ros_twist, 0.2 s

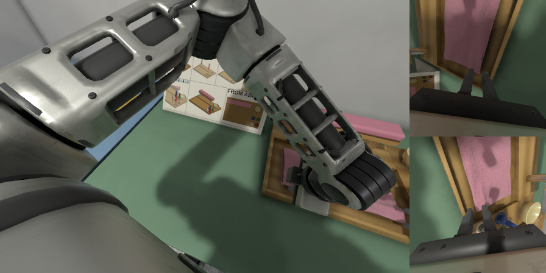R 432 -292 847, 44 8 -89, 88 15 45, 20. L 391 -55 847, 44 8 -89, -88 -15 -45, 20. Base. Head 31 48. Camera 107 41 1233, 58 35 -74, 52 -86 0

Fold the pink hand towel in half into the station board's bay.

right_twist: {linear: {x: -0.016, y: -0.001, z: 0.138}, angular: {x: -0.11, y: 0.58, z: -0.01}}
right_gripper: {position: 0.058}
left_twist: {linear: {x: -0.016, y: -0.003, z: 0.142}, angular: {x: -0.10, y: 0.59, z: 0.00}}
left_gripper: {position: 0.058}
cmd_vel: {linear: {x: 0.000, y: 0.000}, angular: {z: 0.00}}
head: {pan: 0.00, tilt: 0.00}
